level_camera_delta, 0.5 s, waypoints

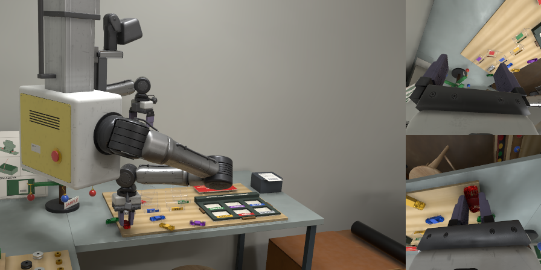R -236 678 1527, 0 100 0, -93 0 -38, 24. L -256 408 2017, 0 100 0, 79 0 -62, 94. Base. Camera 1493, 1 22 98, 100 -7 0

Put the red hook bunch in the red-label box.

R506442579500476500498 L500500501 B500500500
